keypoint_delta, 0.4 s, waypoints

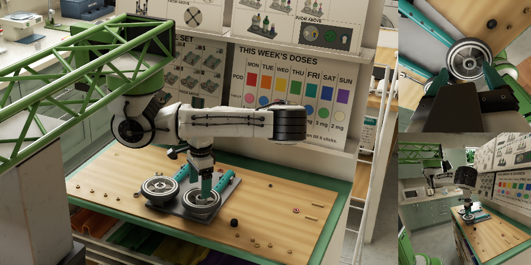R 10 942 1401, 0 100 0, 41 0 -91, 83. Base. Camera 1059, 0 47 88, 100 -1 0

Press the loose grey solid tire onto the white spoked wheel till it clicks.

R506505488495500510504499489 B500500500
